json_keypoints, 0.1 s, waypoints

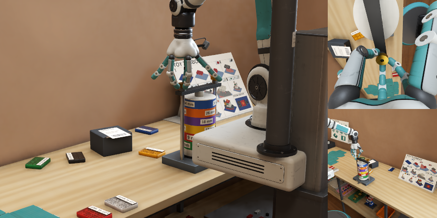R 467 -115 290, 0 0 -100, -43 90 0, 28, tips 0 -23 147, 113 -37 129, 12 17 148, -13 18 147, -109 -35 133. Base. Camera -641 1217 646, 65 -72 -25, -75 -67 0
{"arm": {"points": [467.3, -114.8, 410.1, 477.3, -136.8, 290.1, 456.6, -93.3, 290.1], "thumb": [0.0, -23.2, 147.2], "index": [113.0, -36.9, 128.9], "middle": [12.5, 16.9, 147.8], "ring": [-12.6, 18.2, 147.4], "little": [-108.9, -35.3, 132.8]}, "base": [0.0, 0.0, 0.000]}

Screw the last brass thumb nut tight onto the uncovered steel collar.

{"arm": {"points": [467.8, -115.0, 409.8, 471.0, -130.1, 289.8, 463.5, -100.3, 289.8], "thumb": [0.0, -6.9, 138.2], "index": [109.5, -35.5, 131.9], "middle": [4.0, 5.9, 139.2], "ring": [-5.2, 6.7, 139.8], "little": [-109.4, -35.8, 131.8]}, "base": [0.0, -0.6, 0.000]}
